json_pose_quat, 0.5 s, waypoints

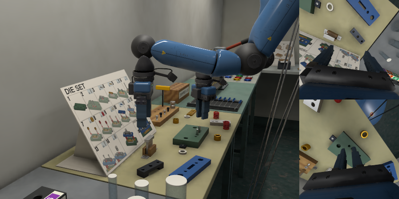R 367 -12 92, 0 0 -100, -63 77 0, 21. L 565 272 162, 0 0 -100, 0 100 0, 94. Base. Camera 440 1158 450, 12 -96 -25, -99 -12 0
{"right": {"position": [0.367, -0.012, 0.092], "rotation": [0.001, -0.337, 0.942, -0.001], "gripper": 0.021}, "left": {"position": [0.565, 0.272, 0.162], "rotation": [0.000, 0.000, -1.000, 0.000], "gripper": 0.094}, "base": [0.000, 0.000, 0.000]}

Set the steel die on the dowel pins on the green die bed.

{"right": {"position": [0.312, -0.116, 0.088], "rotation": [0.001, 0.019, 1.000, 0.000], "gripper": 0.055}}
